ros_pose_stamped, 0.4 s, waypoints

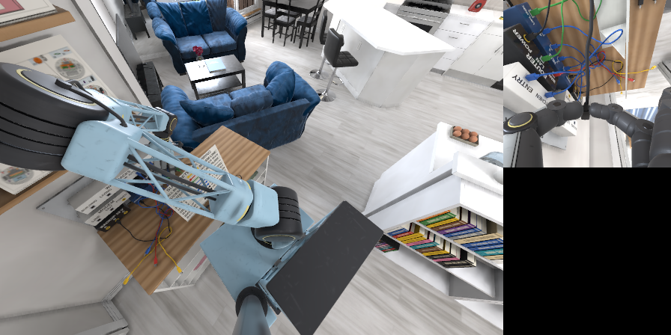R 651 214 1183, 5 48 -88, -100 10 0, 7, tips 0 -18 158, 30 118 163, 0 13 160, -30 123 158. Base. Camera -7 157 1899, 41 -35 -84, -65 -76 0
pose: {position: {x: 0.6506, y: 0.2141, z: 1.1834}, orientation: {x: -0.651, y: 0.717, z: 0.167, w: 0.185}}
gripper: {position: 0.0074}
thumb: {thumb_x: 0.0000, thumb_y: -0.0179, thumb_z: 0.1577}
index: {index_x: 0.0303, index_y: 0.1183, index_z: 0.1626}
middle: {middle_x: 0.0000, middle_y: 0.0129, middle_z: 0.1601}
ring: {ring_x: -0.0303, ring_y: 0.1232, ring_z: 0.1584}
base: {forward: 0.0000, left: 0.0000, turn_left: 0.000}

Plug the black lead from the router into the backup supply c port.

pose: {position: {x: 0.5969, y: 0.3416, z: 1.1450}, orientation: {x: -0.529, y: 0.810, z: 0.159, w: 0.198}}
gripper: {position: 0.0000}
thumb: {thumb_x: 0.0000, thumb_y: -0.0107, thumb_z: 0.1537}
index: {index_x: 0.0303, index_y: 0.1211, index_z: 0.1602}
middle: {middle_x: 0.0000, middle_y: 0.0019, middle_z: 0.1540}
ring: {ring_x: -0.0303, ring_y: 0.1258, ring_z: 0.1558}
